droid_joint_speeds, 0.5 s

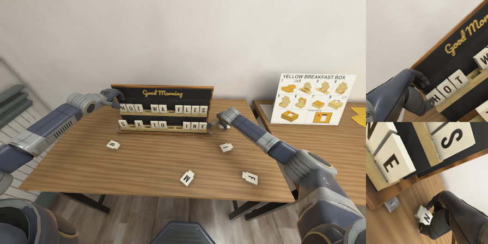R joints 31 62 -82 63 28 -55 22, 671 -222 815, 10 -36 -93, 97 26 0, 22, tips 15 21 124, 15 72 125, 6 43 70, -10 40 62, -21 39 56. L joints 65 77 -87 79 56 -32 21, 662 372 972, 40 2 -92, -91 7 -40, 38, tips 16 -27 123, 22 -79 126, 5 -80 125, -10 -40 67, -21 -39 59. Torso joints 558. Base. Camera 114 5 1419, 69 3 -72, 4 -100 0

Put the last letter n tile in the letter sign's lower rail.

[0.08, 0.08, 0.00, 0.24, 0.06, -0.13, -0.07, 0.92, -0.002, -0.016, 0.003, -0.001, 0.017, 0.006, 0.000, 0.000, -0.010, 0.000, 0.001, -0.006, -0.001, 0.003, -0.008, -0.20, 0.18, 0.04, 0.14, 0.23, -0.53, 0.25, 0.56, -0.001, 0.004, 0.002, 0.000, 0.004, 0.000, 0.000, 0.005, 0.000, 0.000, 0.000, 0.000, 0.000, 0.000, 0.000, 0.000, 0.000, 0.000, 0.000]
